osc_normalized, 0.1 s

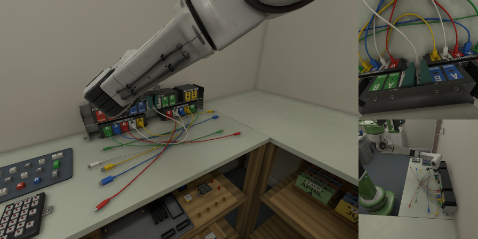R 881 -16 128, 21 0 -98, 0 100 0, 15. Base. Camera 167 245 419, 78 -44 -45, -51 -86 -3

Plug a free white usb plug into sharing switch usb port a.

[0.008, 0.000, 0.000, 0.000, 0.000, 0.000, 0.99, 0.000, 0.000, 0.000]
